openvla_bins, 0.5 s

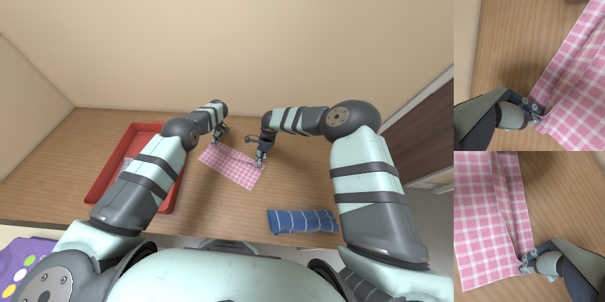R 147 65 692, -5 99 16, 6 -16 99, 0, tips 14 38 105, 22 44 106, 4 40 105, -8 36 47. L -67 -45 770, -44 80 40, -44 20 -88, 0, tips 13 -35 105, 22 -40 105, 6 -39 106, -8 -36 47. Base. Head 5 55. Camera 637, 0 -57 -82

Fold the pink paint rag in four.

128 128 128 110 123 139 0 128 128 128 128 128 128 128 128 128 128 128 128 128 127 128 113 125 121 0 128 128 128 128 128 128 128 128 128 128 128 128 128 128 128 128 128
